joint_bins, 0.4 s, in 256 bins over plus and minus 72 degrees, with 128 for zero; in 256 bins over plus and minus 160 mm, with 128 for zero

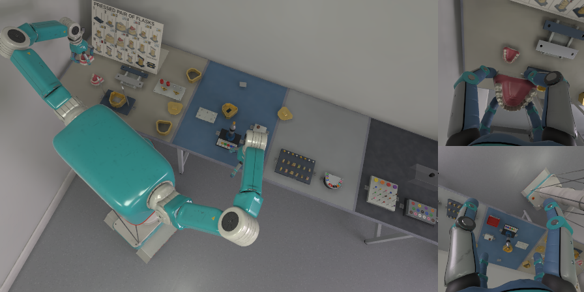R joints -16 134 31 112 -47 82 122, 338 -364 1282, 0 0 -100, 0 100 0, 126, tips 0 -73 123, 72 0 123, 0 72 123, -72 0 123. L joints 8 117 -39 99 -63 58 -19, 289 626 1074, 1 -1 -100, 98 -17 1, 59, tips 0 37 122, 40 0 123, 0 -36 122, -40 0 123. Torso joints 582. Base. Camera -106 -476 2419, 35 19 -92, 66 -75 10

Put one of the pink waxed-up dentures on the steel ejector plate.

128 128 128 128 128 128 128 255 128 128 128 128 128 128 128 128 128 128 128 128 138 138 139 161 124 133 161 89 128 128 128 128 128 128 128 128 128 128 128 128 127 128 128 128
